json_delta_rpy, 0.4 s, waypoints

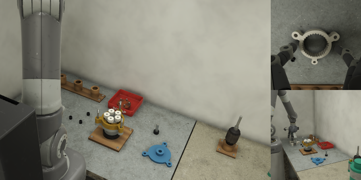R 335 221 40, -1 2 -100, 0 100 2, 101, tips 0 -63 176, 30 125 157, 0 61 178, -30 124 157. Camera -376 -415 853, 77 28 -58, 41 -90 11

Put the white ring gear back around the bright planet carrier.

{"arm": {"position": {"x": 0.0, "y": 0.2, "z": -15.5}, "rotation": {"roll": 0.0, "pitch": -0.1, "yaw": 0.1}, "grip": 0.67, "thumb": {"thumb_x": 0.0, "thumb_y": -0.4, "thumb_z": 0.0}, "index": {"index_x": 0.0, "index_y": -0.1, "index_z": 0.3}, "middle": {"middle_x": 0.0, "middle_y": 0.9, "middle_z": -0.3}, "ring": {"ring_x": 0.0, "ring_y": -0.1, "ring_z": 0.7}}}
